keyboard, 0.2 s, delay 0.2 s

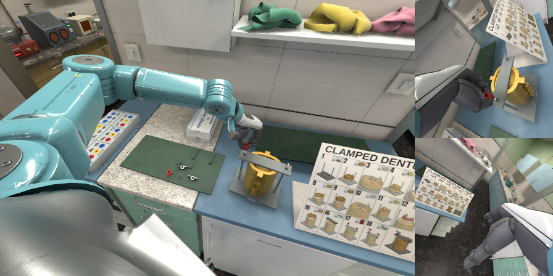R 505 91 -208, 0 100 0, 64 0 77, 96, tips 15 -12 123, 21 106 124, 4 106 125. L 127 427 411, 0 100 1, -91 1 -41, 8, tips 15 -33 124, 24 -57 125, 6 -56 125. Base. Head 40 44. Camera 639, 0 70 72, 100 0 0

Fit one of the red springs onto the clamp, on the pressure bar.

L> f5 x8
